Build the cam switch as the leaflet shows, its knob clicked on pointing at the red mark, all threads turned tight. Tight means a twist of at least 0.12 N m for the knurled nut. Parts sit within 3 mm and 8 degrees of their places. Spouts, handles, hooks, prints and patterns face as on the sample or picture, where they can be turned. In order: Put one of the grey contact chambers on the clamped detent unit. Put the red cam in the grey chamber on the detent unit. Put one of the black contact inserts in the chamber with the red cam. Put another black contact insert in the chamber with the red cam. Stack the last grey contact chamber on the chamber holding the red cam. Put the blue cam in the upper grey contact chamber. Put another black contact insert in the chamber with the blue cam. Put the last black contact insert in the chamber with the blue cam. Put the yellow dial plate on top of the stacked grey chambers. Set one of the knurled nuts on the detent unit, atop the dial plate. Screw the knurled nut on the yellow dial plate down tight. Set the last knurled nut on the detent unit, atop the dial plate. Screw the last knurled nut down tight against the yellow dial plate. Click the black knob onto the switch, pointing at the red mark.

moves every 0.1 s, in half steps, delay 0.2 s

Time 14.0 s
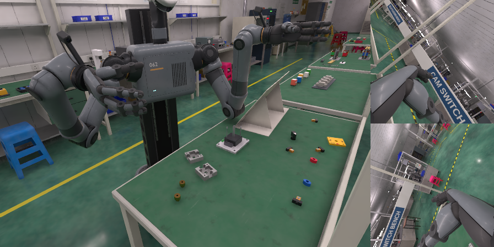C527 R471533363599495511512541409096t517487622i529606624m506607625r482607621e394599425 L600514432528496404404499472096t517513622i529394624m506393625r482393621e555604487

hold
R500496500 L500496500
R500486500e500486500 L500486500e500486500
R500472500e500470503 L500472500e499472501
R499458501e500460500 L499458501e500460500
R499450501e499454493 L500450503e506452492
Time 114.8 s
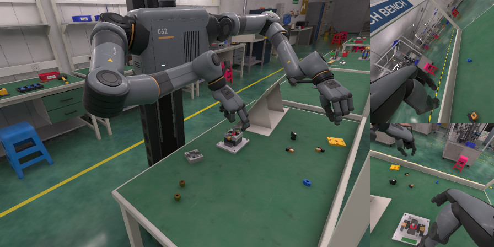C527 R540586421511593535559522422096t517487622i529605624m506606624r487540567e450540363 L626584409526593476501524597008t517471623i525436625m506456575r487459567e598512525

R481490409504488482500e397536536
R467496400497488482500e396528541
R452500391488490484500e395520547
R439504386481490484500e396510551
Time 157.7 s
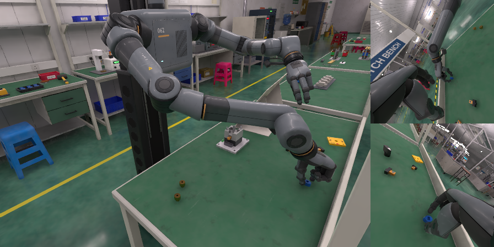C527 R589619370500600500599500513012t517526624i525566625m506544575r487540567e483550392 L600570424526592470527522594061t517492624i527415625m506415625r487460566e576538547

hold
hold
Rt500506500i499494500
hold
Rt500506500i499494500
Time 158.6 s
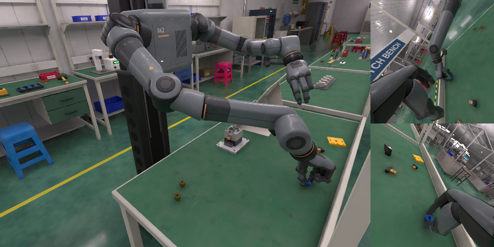C527 R589619370500600500599500513004t517531624i525559626m506544575r487540567e484550392 L600569424526592470527522594061t517492624i527415625m506415625r487460566e576538547

Rt501510496i499491495m500500497r500500497
Rt501511497r500500497
Ri499491497m500500497r500500497
Rm500500497r500500497
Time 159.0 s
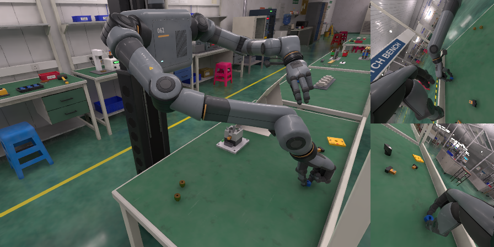C527 R589619370500600500599500513002t516532623i524558625m506544573r487540565e484550392 L600570424526592470527522594061t517492624i527415625m506415625r487460566e576538547

Rm500500497r500500497
Ri499490497m500500497r500500497
R498492503
R490472510498498496500t503509497m500500497r500501497
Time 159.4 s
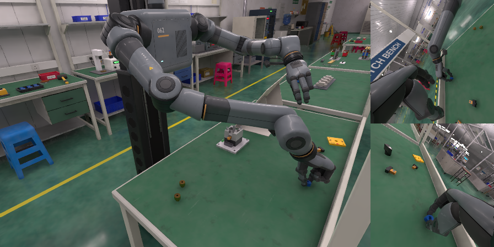C527 R589619370500600500599500513002t516533623i524558625m506544570r487540561e484550392 L600569424526592470527522594061t517492624i527415625m506415625r487460566e576538547

R479460527494496488500
R458464549491494479500m500500497r500501498
R444470568490492476500
R440472577492490477500t502509498i499490496m500501498r500501499
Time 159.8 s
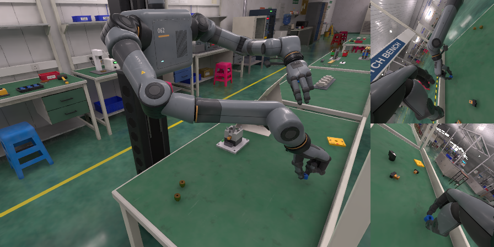C527 R586614374506600497599494516002t516533623i524558625m506544567r487541558e476553389 L600570424526592470527522594061t517492624i527415625m506415625r487460566e576538547

R440472580494488481500
R441472579497488490500
R443472577500488497500
R443474577502488501500
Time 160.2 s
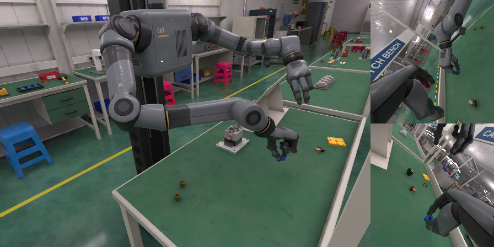C527 R573607391522597492595480524002t516532623i524557625m506545564r487542557e453562388 L600570424526592470527522594061t517492624i527415625m506415625r487460566e576538547

R441474579502488504500
R443474577503488507500
R444474575503490512500
R444474578504490518500
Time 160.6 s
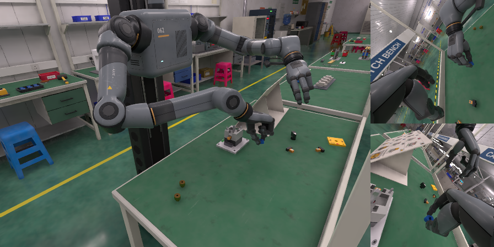C527 R561601408522597494593481532002t516532623i524557625m506545564r487542557e442564388 L600570424526592470527522594061t517492624i527415625m506415625r487460566e576538547

R447474575505488521500
R451476568505488523500
R461486558504490522500
R474502540503494517500
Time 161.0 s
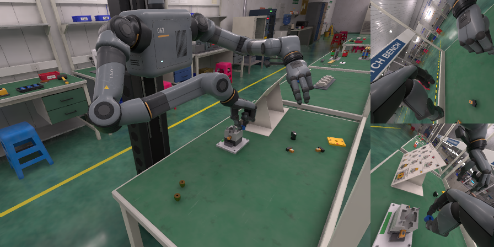C527 R550596422512599498592489538002t516532623i524557625m506545564r487542557e438564388 L600570424526592470527522594061t517492624i527415625m506415625r487460566e576538547

R487510522503498510500
R494508508
Rt503510498i499491497m500500499r500501499
hold
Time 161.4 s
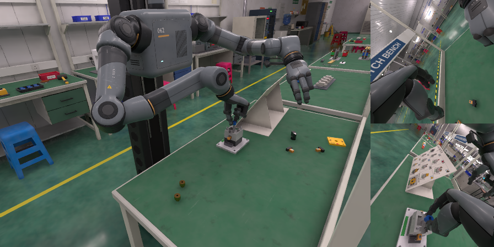C527 R544596432500600500591500542002t516532623i524557625m506545564r487542557e440563388 L600570424526592470527522594061t517492624i527415625m506415625r487460566e576538547

hold
R503500500
R506502499502502501500
R508504499
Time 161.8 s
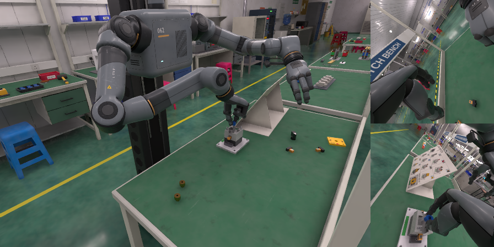C527 R543596432500600500591500542002t516532624i524558625m506545563r486543556e440563388 L600570424526592470527522594061t517492624i527415625m506415625r487460566e576538547

R506506499502502501500
R502510501
R500512500
R500510500
